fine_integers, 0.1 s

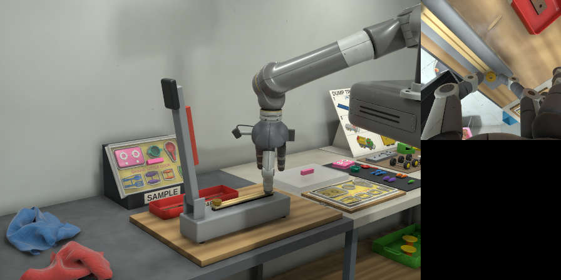R 529 164 116, 0 0 -100, 90 -43 0, 30, tips 0 -28 176, 30 124 157, 0 25 178, -30 123 159. Camera -691 689 543, 93 -27 -23, -28 -96 1
52899,16416,11610,26595,16722,-23,2967,0,-2752,17584,3034,12417,15691,0,2545,17808,-3034,12282,15871

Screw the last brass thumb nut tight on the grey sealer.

52916,16398,11580,22521,21887,-17,3009,0,-2787,17590,3034,12424,15683,0,2501,17797,-3034,12612,15621
